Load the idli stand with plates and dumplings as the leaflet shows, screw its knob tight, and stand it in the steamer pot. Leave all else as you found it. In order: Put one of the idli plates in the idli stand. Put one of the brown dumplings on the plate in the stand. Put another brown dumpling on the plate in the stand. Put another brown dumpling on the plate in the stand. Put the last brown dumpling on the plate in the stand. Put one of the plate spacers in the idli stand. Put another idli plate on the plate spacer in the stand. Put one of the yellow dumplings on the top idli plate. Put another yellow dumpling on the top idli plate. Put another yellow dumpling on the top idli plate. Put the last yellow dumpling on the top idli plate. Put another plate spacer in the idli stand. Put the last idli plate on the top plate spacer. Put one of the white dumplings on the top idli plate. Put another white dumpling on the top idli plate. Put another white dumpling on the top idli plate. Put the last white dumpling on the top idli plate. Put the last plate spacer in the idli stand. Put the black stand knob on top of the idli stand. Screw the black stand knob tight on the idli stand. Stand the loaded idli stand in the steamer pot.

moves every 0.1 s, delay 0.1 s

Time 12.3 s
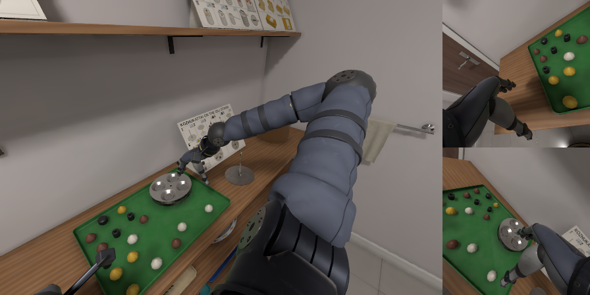C532 R474609371500600500411500545096t515488623i521606624m504606625r487607622l472604602e564526340 L419628280500600500589500455096t515512623i521394624m504394625r487393622l472396602e393575204 E437532

hold
E510504
E535514
E565525
E584532
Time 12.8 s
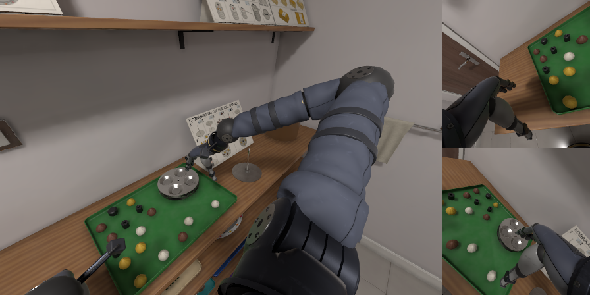C534 R486609373500600500415500552096t515488623i521606624m504606625r487607622l472604602e573525335 L423627287500600500585500448096t515512623i521394624m504394625r487393622l472396602e392574213 E441534

E582531
E558522
hold
hold
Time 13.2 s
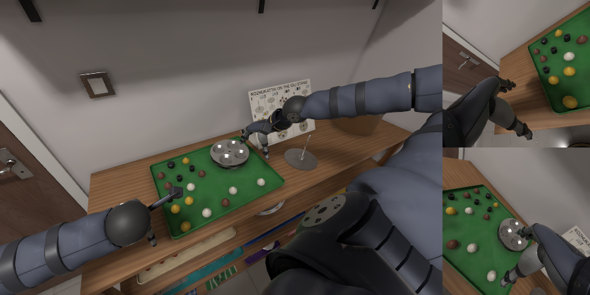C541 R533606371500600500435500576096t515488623i521606624m504606625r487607622l472604602e604522307 L446624309500600500565500424096t515512623i521394624m504394625r487393622l472396602e393571248 E460541

hold
hold
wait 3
R500496500e500496500 L500496500e500496500
R500488500e500488500 L500488500e500488500
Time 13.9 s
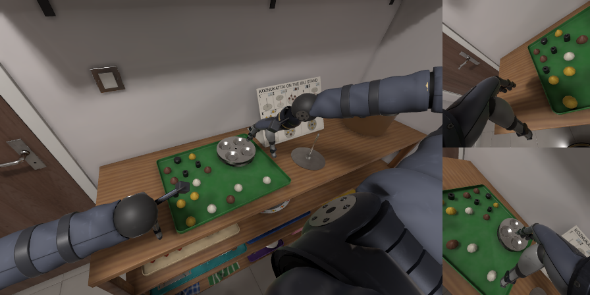C542 R536606370500600500437500578096t515488623i521606624m504606625r487607622l472604602e606521304 L448624310500600500563500422096t515512623i521394624m504394625r487393622l472396602e394570251 E461541

R500481500e500481500 L500481500e500482500
R500479499e500479500 L500480499e500480500
R500482499e500482500 L500483499e500482500
R500490500e500489500 L500489500e500489500
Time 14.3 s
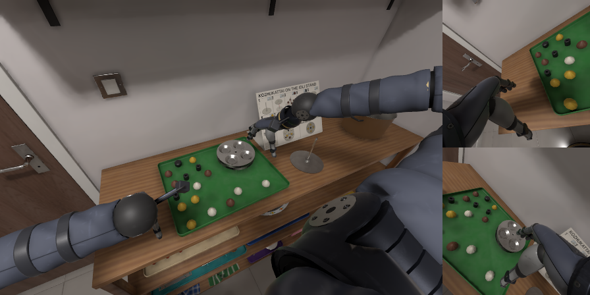C542 R536605370500600500437500578096t515488623i521606624m504606625r487607622l472604602e606521304 L448624310500600500563500422096t515512623i521394624m504394625r487393622l472396602e393570251 E461541

hold
L500500500
hold
hold
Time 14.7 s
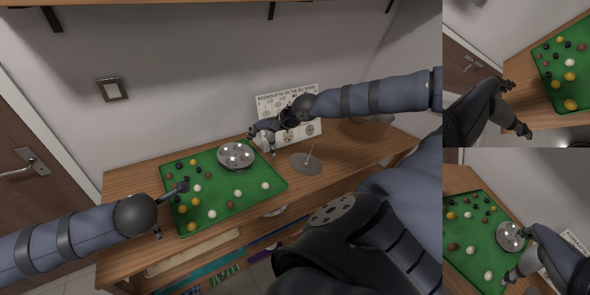C542 R536606370500600500437500578096t515488623i521606624m504606625r487607622l472604602e605522304 L448624310500600500563500422096t515512623i521394624m504394625r487393622l472396602e394571251 E461541

hold
R500499499 Lm500501500
Li498500500m500515500r500508501l500501501
Li496500500m500547485r500538496l502520507
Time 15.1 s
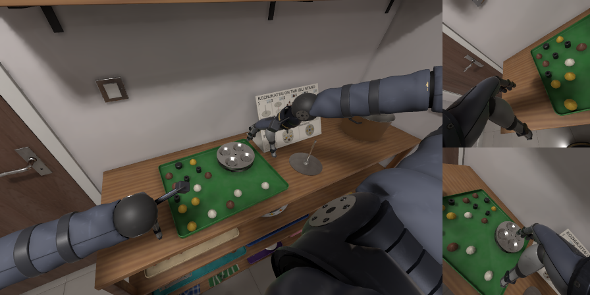C542 R536605370500600500437500578096t515488623i521606624m504606625r487607622l472604602e605522304 L448623310500600500563500422096t515512623i521394624m504394625r487393622l472396602e393571251 E461541

Li495500500m501554465r502562471l505552498
Lm502539454r502552450l507561471
Li498500500m502516466r503524452l505539452
Ll502512465
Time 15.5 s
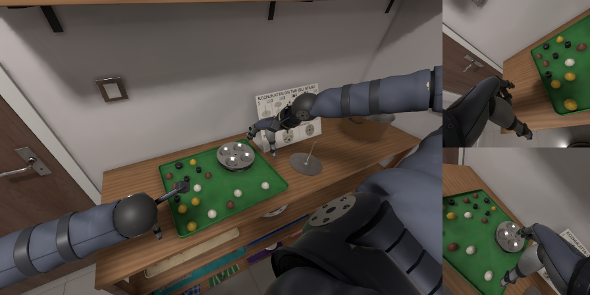C542 R536605370500600500437500578096t515488623i521606624m504606625r487607622l472604602e605522304 L448623310500600500563500422072t515512623i516396624m505454584r490459582l478458587e393571251 E461541

Ll500499484
hold
Rm500499500 Lm500500499l500499497
Ri498500500m500485500r500492501l500499501
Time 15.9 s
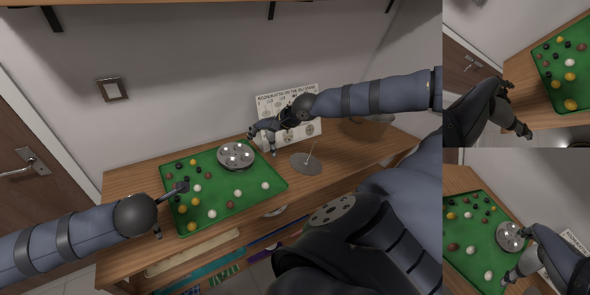C542 R536605370500600500437500578096t515488623i521606624m504606625r487607622l472604602e605522304 L448623310500600500563500422072t515512623i515394624m506456575r490460566l478461561e393571251 E461541

Ri496500500m500453485r500462496l502480507
Ri495500500m501446465r502438471l505448498
Rm502461454r503448450l507439471
Ri498500500m502484466r503476452l505461452
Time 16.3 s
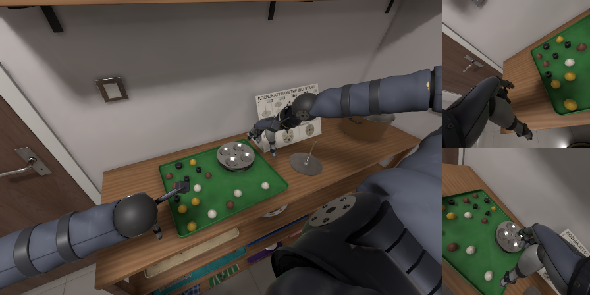C542 R536605370500600500437500578076t515488623i517605624m505552599r488551604l475563606e605522304 L448623310500600500563500422072t515512623i515394624m506456574r490460566l478461560e393571251 E461541

Rm501495484l502488465
Rl500501484
hold
Rm500500499l500501497
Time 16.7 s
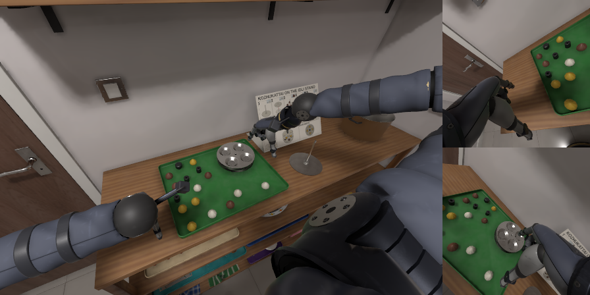C542 R536605370500600500437500578072t515488623i515605624m506543575r490540567l478539562e605522304 L448623310500600500563500422072t515512623i515394624m506456574r490460566l478461560e393571251 E461541

R498501500499500501500
R494503500498501502500e503509504
R490505499498502504500e504515506
R486507499497502505500e504520508
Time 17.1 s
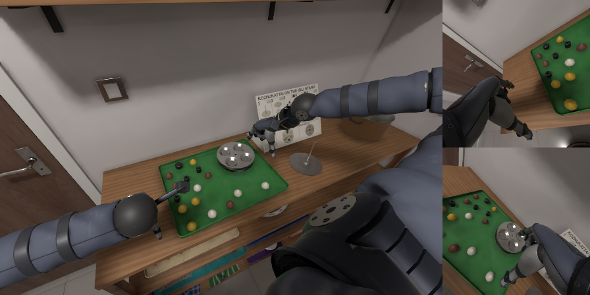C542 R534606370498600498438500578072t515488623i515606624m506543574r490540566l478539560e607525306 L448624310500600500563500422072t515512623i515394624m506456574r490460566l478461560e394571251 E461541

R481509498495503506500e503526511
R476510498494503507500e501530514
R470510497493503508500e500535516
R464509496493503509500e497539518
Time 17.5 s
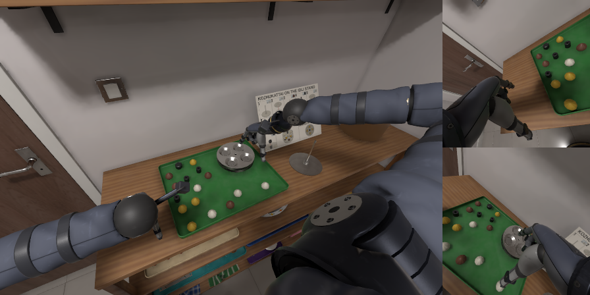C542 R526610369489599492441500581072t515488623i515606624m506543574r490540566l478539560e607534310 L448624310500600500563500422072t515512623i515394624m506456574r490460566l478461560e393571251 E461541

R457507495493502509500e491540522
R451505494492501508500e484540525
R446501492492501508500e478540527
R442497490492500507500e473539528
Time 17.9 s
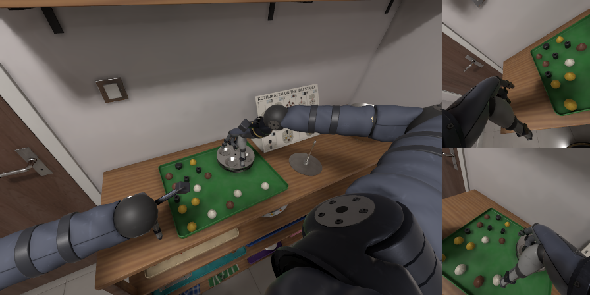C542 R504613366474594479443503582072t515488623i515606624m506543574r490540566l478539560e600557323 L448624310500600500563500422072t515512623i515394624m506456574r490460566l478461560e393571251 E461541

R438492487493499507500e466533529
R436488484495499506500e460528529
R436484482496499505500e454523528
R437480479496498504500e451517526
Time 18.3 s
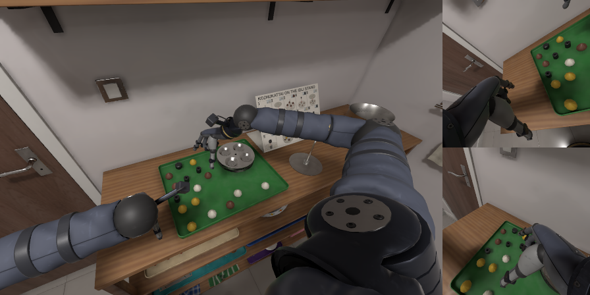C542 R480610361466589470442505582072t515488623i515606624m506543574r490540566l478539560e588567332 L448624310500600500563500422072t515512623i515394624m506456574r490460566l478461560e393571251 E461541

R440477476497498504500e449510523
R444474474499498503500e448504520
R449473473500498502500e450501516
R454473472501498502500e453496513
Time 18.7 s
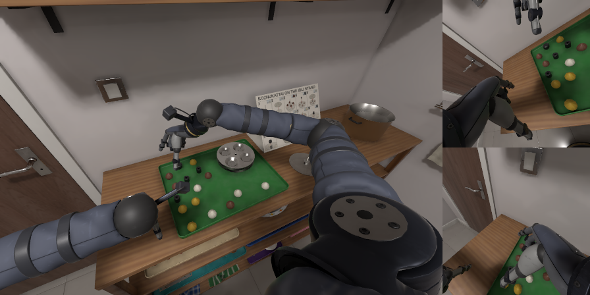C542 R453600351463586465440506579072t515488623i515606624m506543574r490540566l478539560e566572343 L448624310500600500563500422072t515512623i515394624m506456574r490460566l478461560e394571251 E461541

R459475473502499502500e455494509
R465477475502499501500e458493506
R471479477502499501500e465490504
R477482480502499501500e471491502
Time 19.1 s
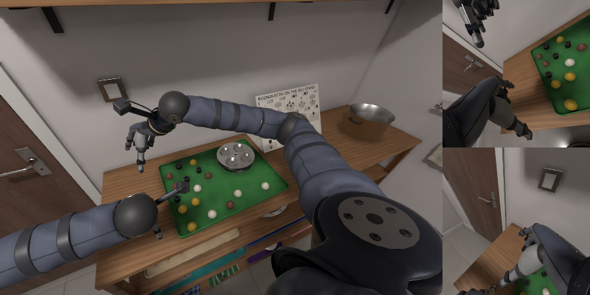C542 R435589339462586466438503578072t515488623i515606624m506543574r490540566l478539560e546570347 L448624310500600500563500422072t515512623i515394624m506456574r490460566l478461560e394571251 E461541

R483486484502500501500e478491501
R488490488
R493494493
hold
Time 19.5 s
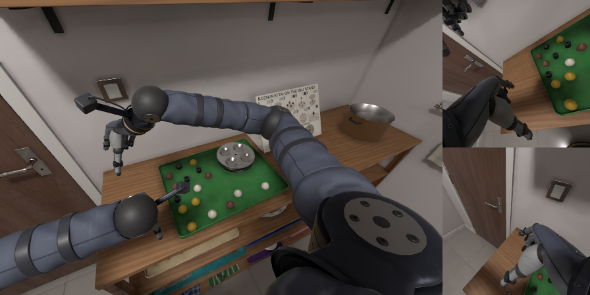C542 R426583332461587468437501578072t515488623i515606624m506543574r490540566l478539560e535566348 L448624310500600500563500422072t515512623i515394624m506456574r490460566l478461560e394571251 E461541

hold
hold
Le500508498
R500500499 Le502525494
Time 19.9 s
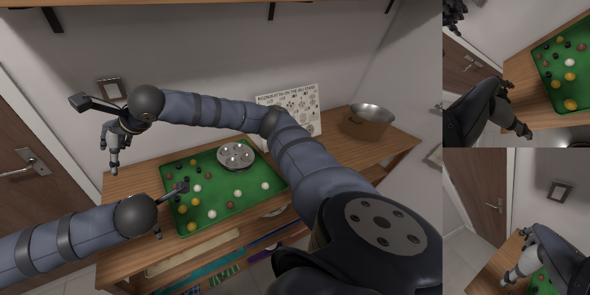C542 R425582331461586468437500578072t515488623i515606624m506543574r490540566l478539560e534566348 L448624310500600500563500422072t515512623i515394624m506456574r490460566l478461560e394571251 E461541

L500500500e506538491
Le510541490
Le513540490
Le515538491
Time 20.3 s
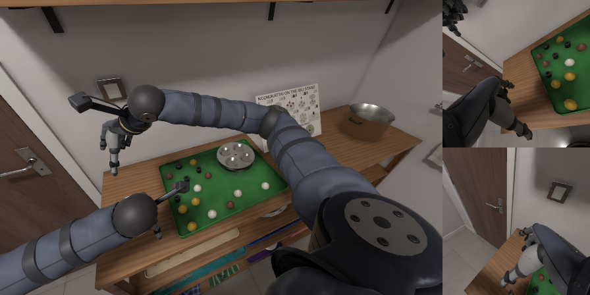C542 R426582331461586468437500578072t515488623i515606624m506543574r490540566l478539560e534566348 L449624310500600500563499422072t515512623i515394624m506456574r490460566l478461560e396585248 E461541

Le518537491
Le520535491
Le522533490
Le523529491
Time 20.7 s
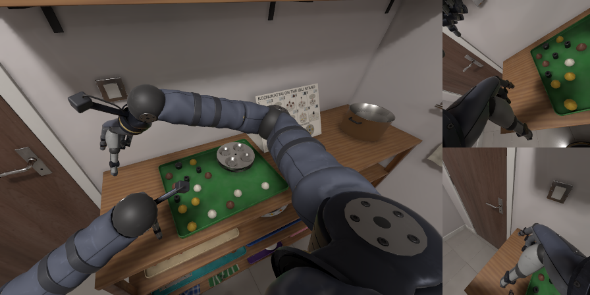C542 R426582331461586468437500578072t515488623i515606624m506543574r490540566l478539560e534566348 L448624310500600499563499422072t515512623i515394624m506456574r490460566l478461560e404601243 E461541

hold
Le505506498
L499500500
hold
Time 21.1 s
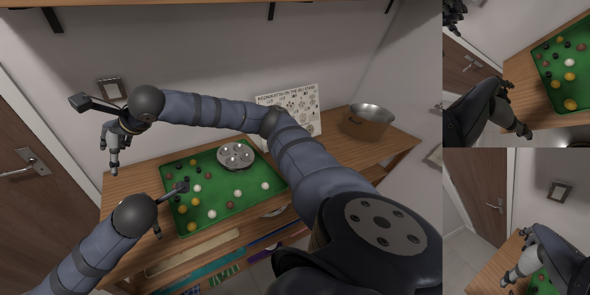C542 R425582331461586468437500578072t515488623i515606624m506543574r490540566l478539560e534566348 L448624310500600500563500422072t515512623i515394624m506456574r490460566l478461560e410609241 E461541

hold
L510497491502501498500t500495501i500505501e495496500
L518494482504502496500t500488502i500511502e489492498
L510488473505504493500t500492501i500509501e483497487
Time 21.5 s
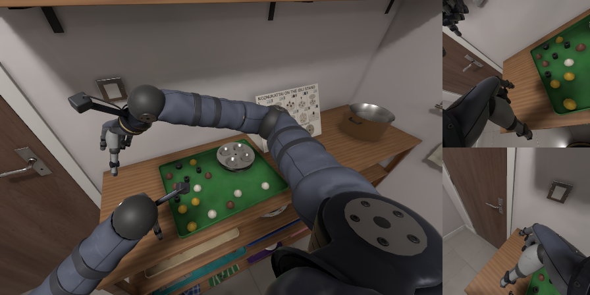C542 R426582331461586468437501578072t515488623i515606624m506543574r490540566l478539560e534566348 L451623308502600502562500422066t515509624i515398625m506456574r490460566l478461560e408608240 E461541

L496484468506505490500t500495500i500506500e478503471
L474485473507506489500t500497500i500503500
L456486482508508488500i500503500
L447488488508508487500t500488501i500513501m500500498r500499498l501500498
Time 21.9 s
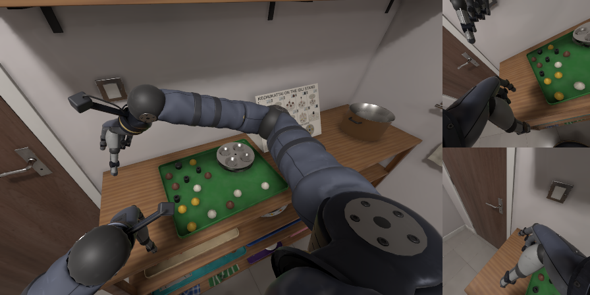C542 R425582331461586468437500578072t515488623i515606624m506543574r490540566l478539560e534566348 L446617297517598511555500417054t515501625i515407625m506456574r490460566l478461560e394608221 E461541

L446489491508507486500t500497500i500503500m499500500r500500499l501500500
L446491493508506486500t500501500i500497500m500500501
L446491493508505487500t500505499m500500501r500500501
L446491493507504487500
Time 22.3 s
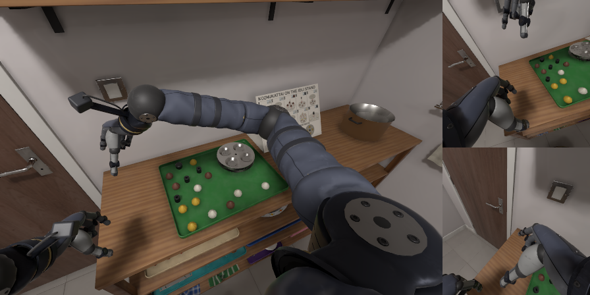C542 R426582331461586468437500578072t515488623i515606624m506543574r490540566l478539560e535566348 L426612294536592518547499412047t515496625i515411626m506456574r490460565l479461559e386604198 E461541

L446492492507503487500
L447493491506501488500
L448493489505499490500
L451494486503498493500
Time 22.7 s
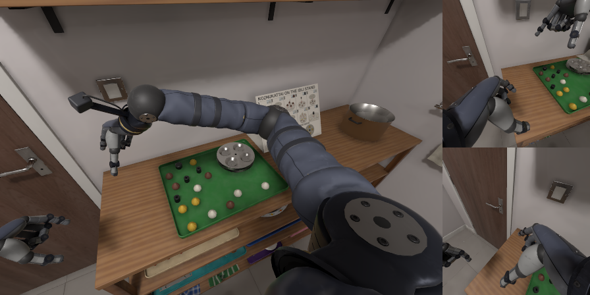C542 R426582331461586468437500578072t515488623i515606624m506543574r490540566l478539560e534566348 L403608290553581525543500410051t515499624i515408626m506456574r490460566l479461560e383596179 E461541

L457495481501498497500
L471496476
L486498473500499500500
L499499475
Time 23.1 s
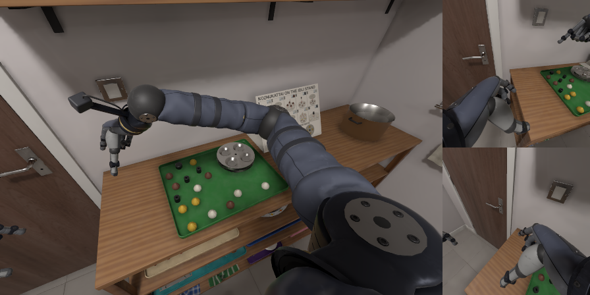C542 R426582331461586468437501578072t515488623i515606624m506543574r490540566l478539560e535566348 L384606282557577529545500411051t515499624i515408626m506456574r490460566l479461560e383590170 E461541

L505500480
L505501489
L502501497500500500500
hold
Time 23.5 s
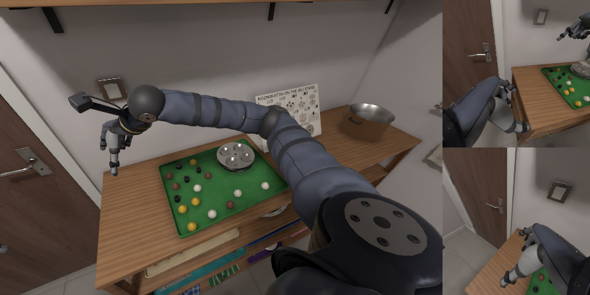C542 R425582331461586468437500578072t515488623i515606624m506543574r490540566l478539560e534566348 L385606274557576530546500411052t515499624i515408626m506456574r490460566l479461560e384584161 E461541

hold
hold
B500500497
B500500491
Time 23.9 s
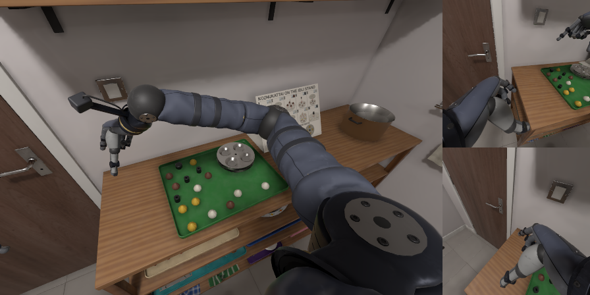C542 R426582331461586468437500578072t515488623i515606624m506543574r490540566l478539560e534566348 L385606273557577530546500411052t515499624i515408626m506456574r490460566l479461560e384584160 E461541

B500500484
B500500478
R502500501 L501499501 B500500472
L501499501 B500500466
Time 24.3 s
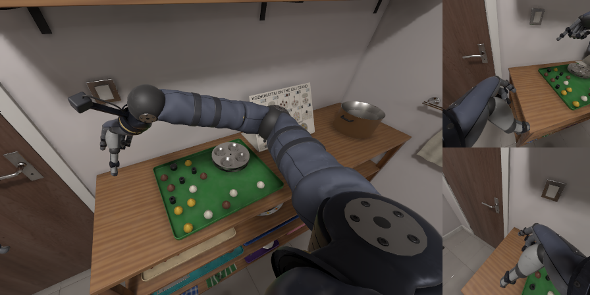C542 R426582331461587468437500578072t515488623i515606624m506543574r490540566l478539560e536566348 L385606274557576530546500411052t515499624i515408626m506456574r490460566l479461560e384584162 E461541

B500500460
B500500455
L501500501 B500500450
R501500501 B500500445
